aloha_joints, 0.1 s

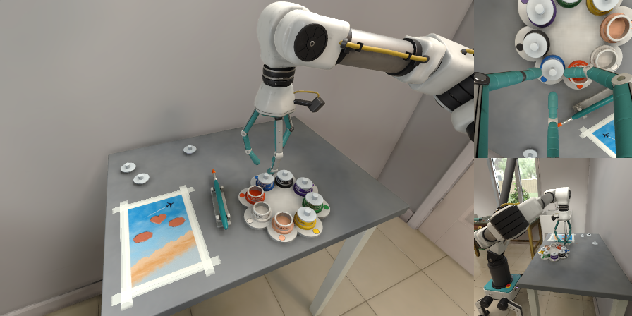R joints 140 34 -84 110 116 -100 -26, 614 -67 83, 0 0 -100, -27 96 0, 37, tips 0 -25 199, 21 12 199, -21 12 199. Torso joints 73. Base. Camera 244 174 441, 72 -31 -62, -39 -92 1
[2.443, 0.586, -1.474, 1.917, 2.025, -1.754, -0.459, 0.21, 0.000, -0.025, 0.199, 0.021, 0.012, 0.199, -0.021, 0.012, 0.199, 0.073, 0.000, 0.000, 0.000]

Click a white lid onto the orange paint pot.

[2.442, 0.586, -1.474, 1.915, 2.024, -1.754, -0.460, 0.22, 0.000, -0.026, 0.199, 0.023, 0.013, 0.200, -0.021, 0.012, 0.199, 0.073, 0.000, 0.000, 0.000]
